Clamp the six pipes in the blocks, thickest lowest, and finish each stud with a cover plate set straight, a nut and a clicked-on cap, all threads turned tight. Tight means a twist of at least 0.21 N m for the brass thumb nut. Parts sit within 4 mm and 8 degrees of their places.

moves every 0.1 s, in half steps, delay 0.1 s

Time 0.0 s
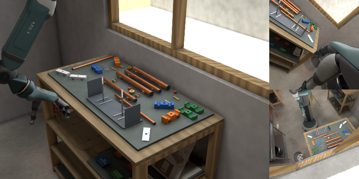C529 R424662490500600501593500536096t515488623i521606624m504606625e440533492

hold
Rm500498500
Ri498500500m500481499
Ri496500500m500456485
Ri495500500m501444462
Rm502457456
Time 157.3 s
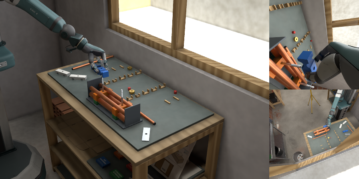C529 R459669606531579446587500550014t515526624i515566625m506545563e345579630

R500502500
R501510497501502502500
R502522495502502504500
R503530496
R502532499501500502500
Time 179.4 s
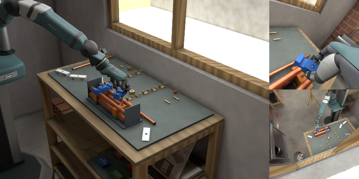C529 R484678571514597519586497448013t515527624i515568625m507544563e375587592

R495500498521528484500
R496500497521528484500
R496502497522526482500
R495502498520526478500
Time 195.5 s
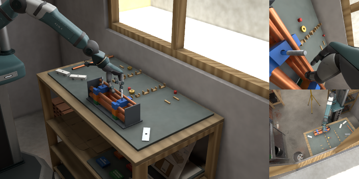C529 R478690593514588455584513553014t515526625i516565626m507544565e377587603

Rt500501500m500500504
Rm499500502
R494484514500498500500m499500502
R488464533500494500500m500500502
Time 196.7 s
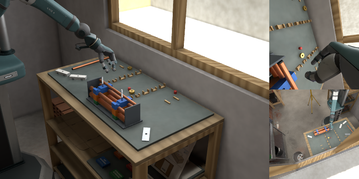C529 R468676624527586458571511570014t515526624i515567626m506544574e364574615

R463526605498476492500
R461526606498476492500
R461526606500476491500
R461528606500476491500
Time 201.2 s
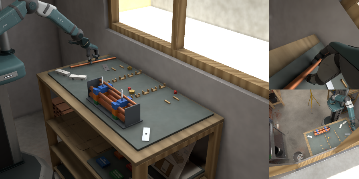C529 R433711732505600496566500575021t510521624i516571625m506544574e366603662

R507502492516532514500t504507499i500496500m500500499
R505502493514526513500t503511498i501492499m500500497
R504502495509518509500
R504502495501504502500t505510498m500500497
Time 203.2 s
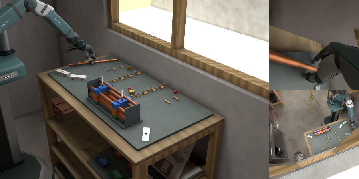C529 R433711732544589491524498597018t515523624i515571626m507543573e363601662

R495502498493478474500
R496502497495482478500
R497502499496488484500
R497502499497492490500
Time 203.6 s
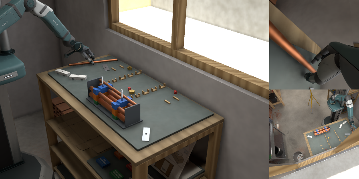C529 R433711731561579496507499600019t515523624i515571626m507543574e362600663

hold
R500500500500500500500
hold
Rt500504500i499496499
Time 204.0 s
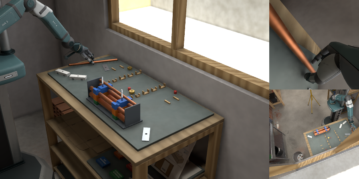C529 R433711732565576497504500600019t515523624i515571626m507543574e362601663

R500496500500502504500i500495499
R501494502500506509500i500497500
R502498504503510514500i500497500
R504502503503514519500t500499500i500501500
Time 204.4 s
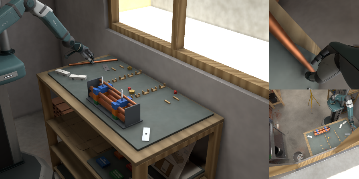C529 R433711732562578496506500600013t515527624i515567625m507543574e362600663

R504500503503518523500t500503499i500496499
R505498502505522527500t500500501i500501500
R504498500506526529500t500500501
R504498500508528528500
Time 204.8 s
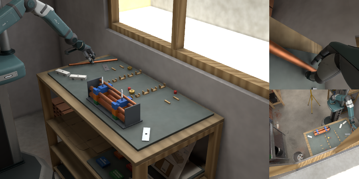C529 R433711732548587491519500598011t515528624i515565625m507543574e363601663

R504498500509528525500t500499500
R504498500509528525500
R504498500510530524500
R504498500512532523500
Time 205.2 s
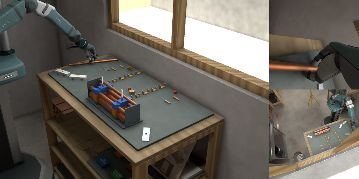C529 R433711732528595489539500592013t514527625i515567625m507543574e364602662

R504498498511532521500
R504498498513530520500
R505498497514532518500
R504500495516530517500t501501500
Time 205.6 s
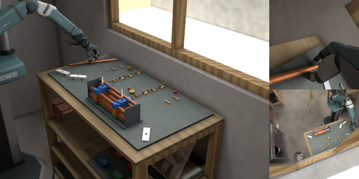C529 R433711732510599493559500581014t514526625i515567625m507543574e365603662

R504500495512526514500i499499500
R503500496507518510500t503502499
R502500499503504501500t504503499
R500500500496490493500t505503499i499498500
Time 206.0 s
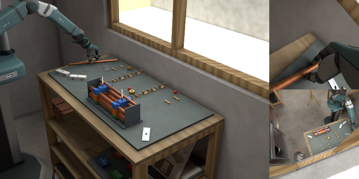C529 R434711732499600501573500568015t512525625i515568626m507543574e366603661

R497500499491480487500t506503500
R497500499489474483500
R496500500488472481500t505503500
R496500502488470481500i500497499
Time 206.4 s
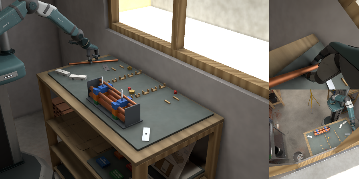C529 R433711732507600496564498577014t515526624i515568626m507543574e366603662

R496500502488472481500
R496502502488472481500
R496502500488472481500t500502500i500499500
R496502500489472479500
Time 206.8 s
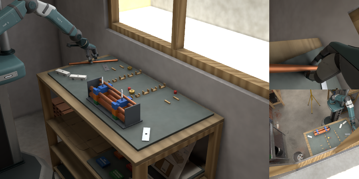C529 R433711732522597490546498589012t518527624i515566625m507543574e365602662

R496502500492474477500t498501500i500501500
R495502498494474476500t497500500
R495504498493474474500t497499500
R495504498495476473500t498498500
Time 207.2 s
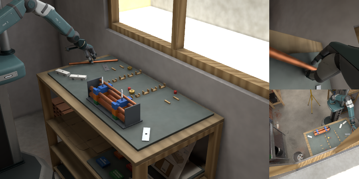C529 R433711732540591490527499596010t517529624i515566625m507543574e363601663

R495502498495478473500
R495502498495478473500t499498500
R496502497495482478500t500499500
R497502499496488484500
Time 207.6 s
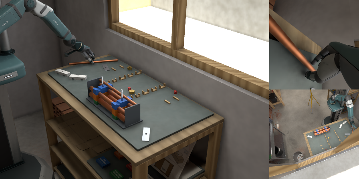C529 R433711732558581495510499600012t515527624i515566625m507543574e362601663

R498500501498494492500
hold
R499500498
hold
R500500500
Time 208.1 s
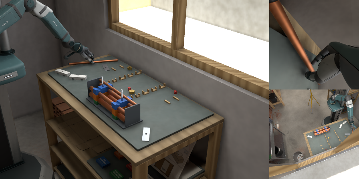C529 R432712732564577497504500600013t515527624i515566625m507543574e362601663

R501500502501504506500
R502498504501510515500
R504492503501514520500
R504488503503514519500
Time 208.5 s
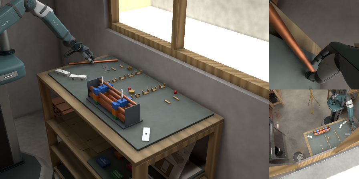C529 R433712732559581495509500600013t515527624i515566625m507543574e362601663

R501494502503512514500
R501504502503512514500
R503506501503516519500
R505500502505522522500
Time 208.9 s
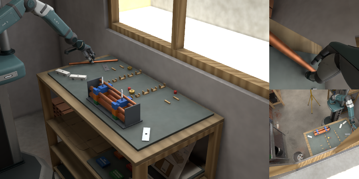C529 R433711733548587491519500598013t515527624i515566625m507543574e363601663

R504498500506526524500
R504498500508526523500
R504498500509528522500
R504498500509528522500
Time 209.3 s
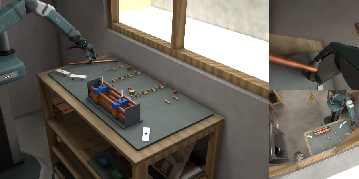C529 R433712733530595489536500593013t515527624i515566625m507543574e364602663

R504498500511528521500
R504498498510528519500
R504500498512530519500
R505500497514530518500
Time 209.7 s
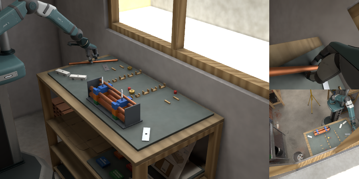C529 R433711733513599492555500584013t515527624i515566625m507543574e365603662

R504500495513530516500
R504500495513528516500
R503500496511524512500
R503500496509516509500
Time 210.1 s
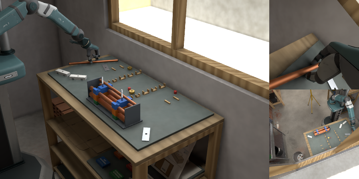C529 R434711732500600500571500570014t513526624i515567625m507543574e366604662

R501500497503502501500
R500500500495488494500t504502500i500499500
R498500501491478487500
R496500502489472483500
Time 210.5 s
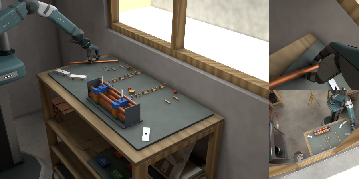C529 R434711732502600500570499571014t514526624i515567625m507543574e366603662

R496500502488470481500
R496500502488470481500t502502500
R496500500488472481500
R496502500488472481500t500501500
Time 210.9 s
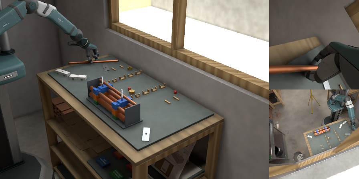C529 R433711732516598493553498584012t518527624i515567625m507543574e365603662

R496502502487472480500t499500500
R496502500487470480500t498500500
R496502500491472478500t497499501
R493502499494474476500
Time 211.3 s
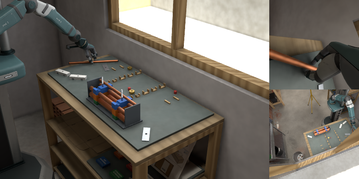C529 R433711732532594489534500594011t517529624i515567625m507543574e364602663

R493504499495474473500t498499500
R495504498495476473500t498499500
R496504497495476473500t499499500
R495504498495478473500
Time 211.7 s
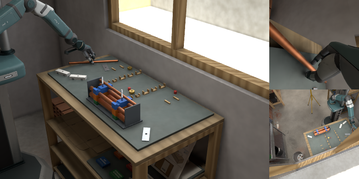C529 R433712732551586493516499599012t515528625i515567625m507543574e363601663

R495502498495482478500
R497500499498488483500t501499500
R500500500499492489500
hold
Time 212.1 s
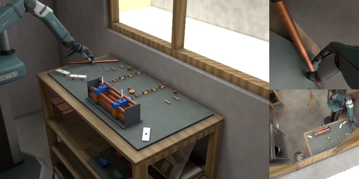C529 R433712732564577497504500600013t515527625i515567625m507543574e362601663

R498500501500500500500
Rt500501500
R500498500t500495500i500506500
R500482500t500493500i500508500
R499464498
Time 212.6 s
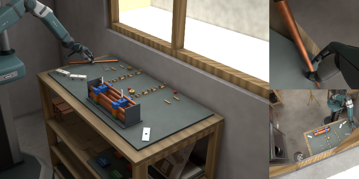C529 R432712732565576498504500600014t515526625i515567625m507543574e362601664

R499458498
R500462500
R501476502
hold
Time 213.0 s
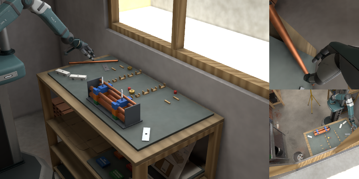C529 R432704732565576498504500600024t515520625i515574625m507543574e360596661

R499498498
hold
Rt500505500i500495500
R500500500499496494500
R498500501501492488500
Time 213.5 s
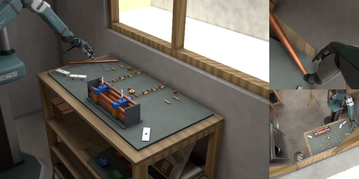C529 R432703732565576498504500600023t515520625i515574625m507543574e360595661

R496502502500492487500t500505499i500497500
R496502502500492487500t500508498i500494499m500500498
Rt500500499i500499500m499500500
Rt500498500m500500501
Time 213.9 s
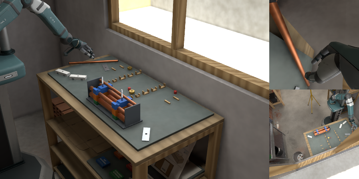C529 R432703733571570501498500600014t515527624i515568625m507543574e360596662

Rt500496501
hold
R500502500
R500518500
R500536500
